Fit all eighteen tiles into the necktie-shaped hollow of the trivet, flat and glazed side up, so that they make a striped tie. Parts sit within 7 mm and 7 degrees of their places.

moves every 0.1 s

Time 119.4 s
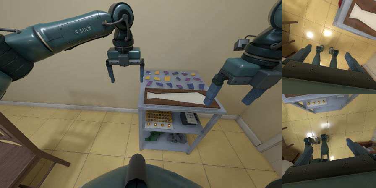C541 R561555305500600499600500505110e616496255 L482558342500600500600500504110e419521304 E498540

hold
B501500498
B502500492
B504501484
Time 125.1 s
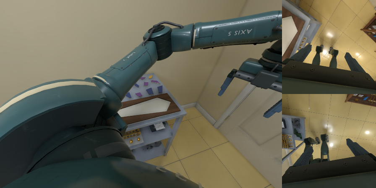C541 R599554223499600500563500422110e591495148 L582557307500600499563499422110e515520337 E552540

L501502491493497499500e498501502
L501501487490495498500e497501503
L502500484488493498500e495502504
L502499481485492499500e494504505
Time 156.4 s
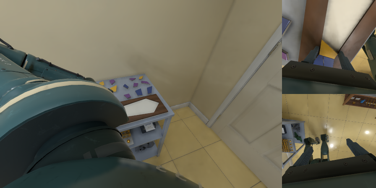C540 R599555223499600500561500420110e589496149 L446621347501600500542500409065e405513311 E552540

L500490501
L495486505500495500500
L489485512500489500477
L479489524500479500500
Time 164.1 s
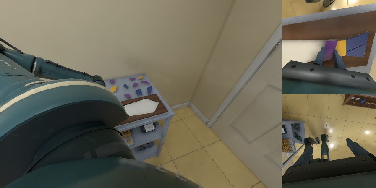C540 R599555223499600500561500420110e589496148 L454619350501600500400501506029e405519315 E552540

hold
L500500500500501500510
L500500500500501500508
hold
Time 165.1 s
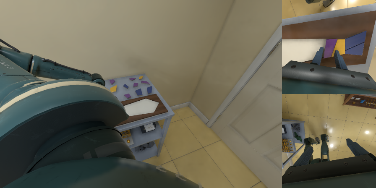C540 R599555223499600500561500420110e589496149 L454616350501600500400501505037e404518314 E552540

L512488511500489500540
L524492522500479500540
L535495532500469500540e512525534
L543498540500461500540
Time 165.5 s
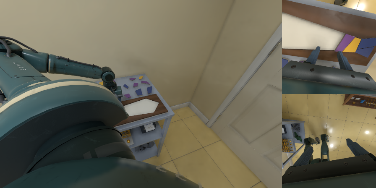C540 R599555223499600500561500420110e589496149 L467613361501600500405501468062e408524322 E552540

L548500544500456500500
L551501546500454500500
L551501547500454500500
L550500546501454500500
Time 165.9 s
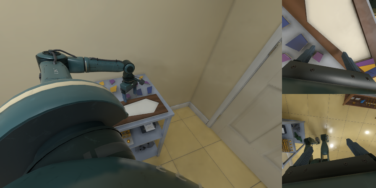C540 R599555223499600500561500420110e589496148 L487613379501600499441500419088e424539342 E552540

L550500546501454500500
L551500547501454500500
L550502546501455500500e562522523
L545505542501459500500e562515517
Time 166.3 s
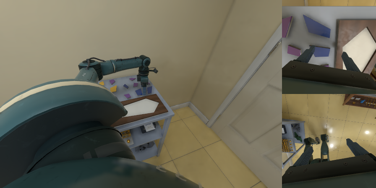C540 R599555223499600500561500420110e589496148 L512613401501600499515499401088e449552354 E552540

L538509537501465500500e558511510
L526513526501475500500
L516513516502485500500
L506508509502493500500
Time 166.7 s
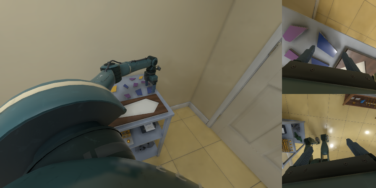C540 R599555223499600500561500420110e589496148 L523618410501600499546499411088e470556356 E552540

hold
hold
hold
hold
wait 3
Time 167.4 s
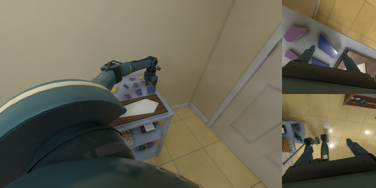C540 R599555223499600500561500420110e589496149 L523618411501600500547500412088e470556356 E552540

hold
L500500501
hold
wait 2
L500504501500502500500
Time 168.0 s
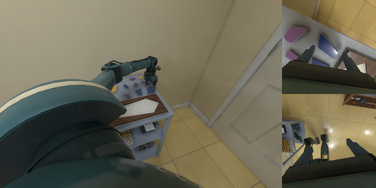C540 R599555223499600500561500420110e589496149 L523618411501600500547500412088e471556357 E552540

L500509501
L500510501500502501500
L500508500
L500505500500500500500
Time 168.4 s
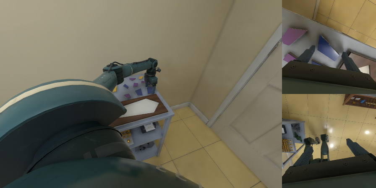C540 R599555223499600500561500420110e589496148 L523622411500600500544500410088e472557356 E552540

hold
L500501500
L500500500500500500476
L500500500
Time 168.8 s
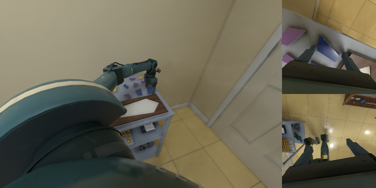C540 R599555223499600500561500420110e589496149 L523623411501600500544500410088e472558356 E552540

hold
hold
hold
hold
L500494500
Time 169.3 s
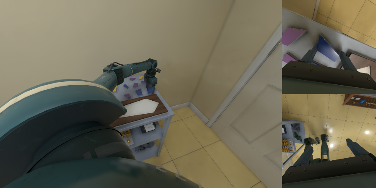C540 R599555223499600500561500420110e589496149 L523623411501600500544500410075e472558356 E552540

L499488499
L495481495
L490479489
L480484480
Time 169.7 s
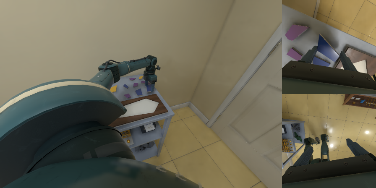C540 R599555223499600500561500420110e589496148 L521617410501600500544500410075e466555357 E552540

L471491470
L464496462
L459499457499501500500
L457500455
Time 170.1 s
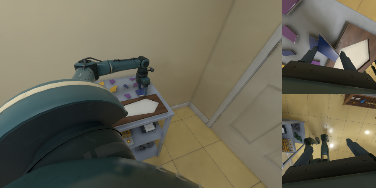C540 R599555223499600500561500420110e589496148 L505613393500600501544500410075e442550352 E552540

L457500455499501500500
L457500455
L457500455
L457500454e462468465
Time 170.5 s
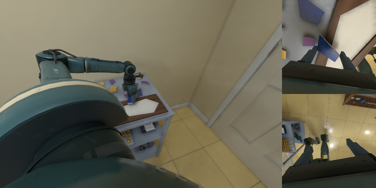C540 R599555223499600500561500420110e589496149 L486613374500600500543500410075e422536340 E552540

L458500456499501499500e466471462
L462502460
L467505466
L477507476
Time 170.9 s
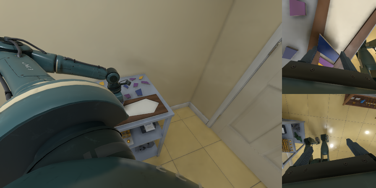C540 R599555223499600500561500420110e589496149 L470614358501600500542499409075e409524325 E552540

L486506485
L494504493
L498501499
hold
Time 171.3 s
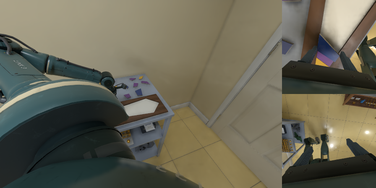C540 R599555223499600500561500420110e589496149 L465616353501600500542499409075e408522322 E552540

hold
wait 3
L500500499
L500501499500501500500
L500503499
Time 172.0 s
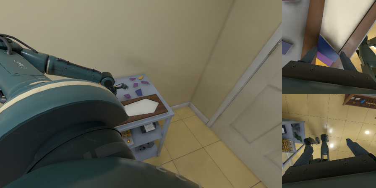C540 R599555223499600500561500420110e589496148 L465617352501600500542499409075e408522322 E552540

L501505500
L501505500
L500504500
L498503500
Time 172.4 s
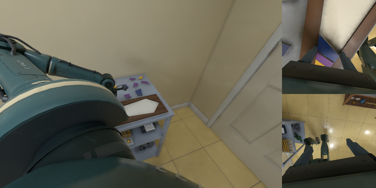C540 R599555223499600500561500420110e589496148 L465619352501600500542499409075e409523323 E552540

L496502499
L495500498
L495500498
hold
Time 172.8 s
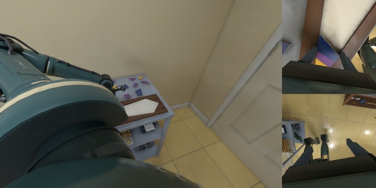C540 R599555223499600500561500420110e589496149 L463619352501600500542499409075e408522322 E552540

hold
L500500500500500500510
L500500500500500500508
hold
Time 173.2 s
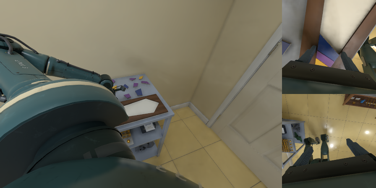C540 R599555223499600500561500420110e589496149 L463620352501600500542499409083e408522322 E552540

hold
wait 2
L500495500
L500490501500499500500
L501487504500495500500
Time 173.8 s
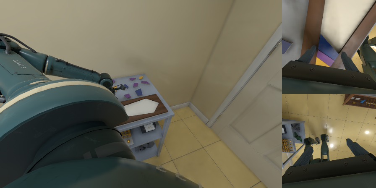C540 R599555223499600500561500420110e589496148 L463617352501600500542499409083e408521321 E552540

L502487508500489500468
L504491517500479500500e502508505
L506495525500469500500e505513512
L508499531500462500500e509514518
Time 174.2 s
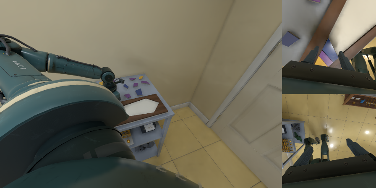C540 R599555223499600500561500420110e589496149 L465613359501600500568499427060e408523323 E552540

L508500535500457500500e511514520
L508500536500455500500e512515520
L509500537500454500500
L509501536500454501500
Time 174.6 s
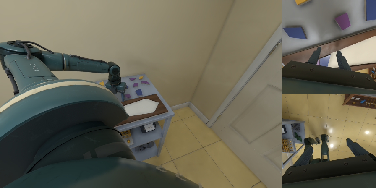C540 R599555223499600500561500420110e589496148 L468613373501600499597499477051e414530332 E552540

L508500536501455501500
L508500536501455500500
L509500537501454500500
L509500537500455500500
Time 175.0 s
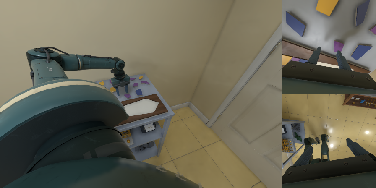C540 R599555223499600500561500420110e589496149 L473613391501600500585499553051e421537340 E552540

L509500537500455500500
L508500536501454500500
L508500536501454501500
L509500536501455501500
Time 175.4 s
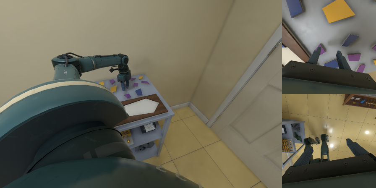C540 R599555223499600500561500420110e589496148 L477613405501600500538500592051e433545348 E552540

L509501536501456500500
L507504533501459500500e534511513
L506506528501465500500e534509512
L505507520501476500500e527507508
